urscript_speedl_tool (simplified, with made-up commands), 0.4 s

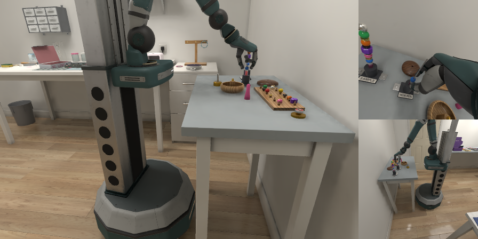R 296 149 934, 15 95 27, 91 -2 -42, 12, tips 15 28 124, 16 66 125, 7 44 71. Base. Camera 1033, -1 39 92, 100 3 0

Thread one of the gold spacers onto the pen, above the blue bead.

speedl(in_tool([-0.155, 0.062, -0.061, -0.13, -0.01, 0.39]), a=5)
rq_move(224)
set_thumb([0.000, 0.000, 0.000])
set_index([0.000, 0.000, 0.000])
set_middle([-0.002, 0.000, 0.006])
set_base([0.000, 0.000, 0.000])
